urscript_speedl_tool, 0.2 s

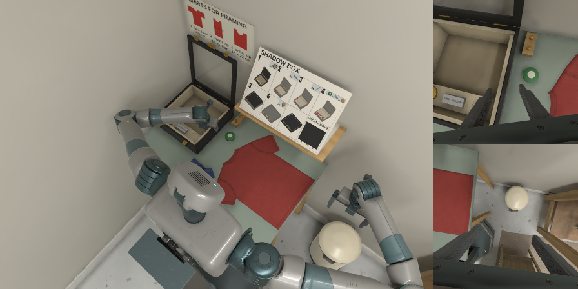R 412 1286 381, 0 100 0, 78 0 -63, 128. L -161 1434 927, 9 94 32, 94 2 -33, 64. Base. Camera 1565, -8 87 49, 100 9 0

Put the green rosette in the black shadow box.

speedl(in_tool([0.000, 0.000, 0.000, 0.00, 0.00, 0.00]), a=5) # right
rq_move(0) # right
speedl(in_tool([0.012, 0.093, 0.039, -0.26, -0.11, 0.56]), a=5) # left
rq_move(123) # left
set_base([0.000, 0.000, 0.00])
